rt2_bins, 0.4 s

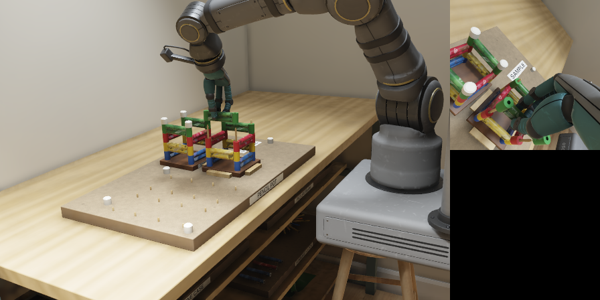R 447 79 961, 1 14 -99, 1 -99 -14, 7, tips 12 30 105, 19 49 106, 2 50 105. Base. Camera -145 1000 1230, 50 -81 -31, -86 -52 -5

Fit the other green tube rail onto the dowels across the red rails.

0 127 128 127 128 129 128 255 128 128 128 128 128 128 128 128 128 128 128 128
